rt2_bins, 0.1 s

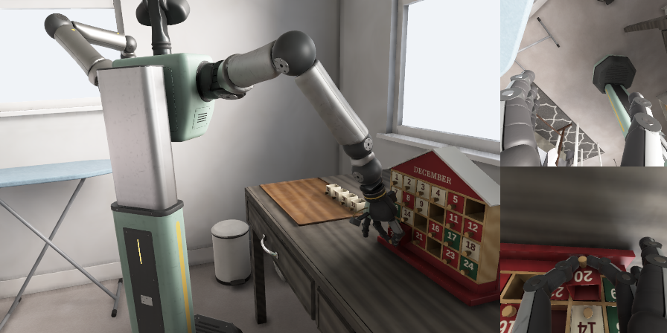R 40 -735 842, 25 -28 -93, 69 73 -4, 7, tips 0 -14 144, 23 82 144, 0 10 146, -23 78 145. L 358 430 1197, 0 0 -100, 0 -100 0, 126, tips 0 76 145, 23 -74 147, 0 -74 147, -23 -74 147. Base. Camera -940 -756 1303, 88 41 -24, 40 -91 -5

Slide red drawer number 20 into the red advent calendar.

0 132 127 131 133 131 121 255 128 128 128 128 128 128 128 128 128 128 128 128 128 128 128 128 128 128 0 128 128 128 128 128 128 128 128 128 128 128 128 128 128 128
